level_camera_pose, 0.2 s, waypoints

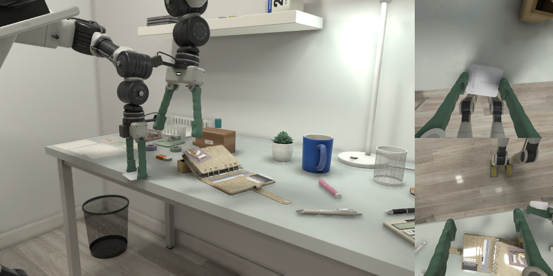R -78 162 826, -15 97 -17, -77 -1 63, 124. L -225 330 993, 0 100 0, 59 0 -81, 67. Camera 346, 0 22 98, 100 0 0
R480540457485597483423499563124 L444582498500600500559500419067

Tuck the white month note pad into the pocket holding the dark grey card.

R481541457 L444583498500600500574500433066
